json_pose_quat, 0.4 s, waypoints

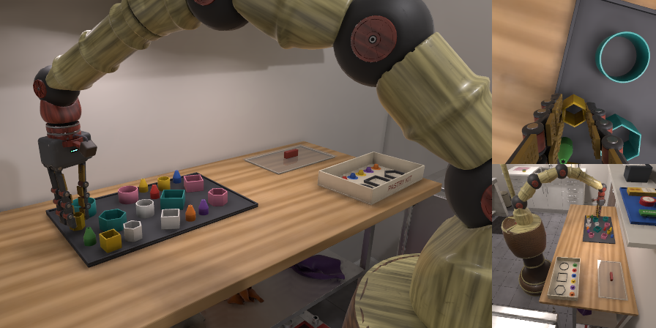R 797 -18 50, 0 0 -100, -12 -99 0, 27. Base. Camera 125 512 446, 41 -85 -33, -90 -45 2
{"arm": {"position": [0.797, -0.018, 0.050], "rotation": [0.002, 0.998, -0.058, -0.001], "gripper": 0.027}, "base": [0.000, 0.000, 0.000]}

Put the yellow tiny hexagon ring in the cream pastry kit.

{"arm": {"position": [0.775, -0.040, 0.120], "rotation": [0.001, 0.998, -0.058, 0.000], "gripper": 0.017}}
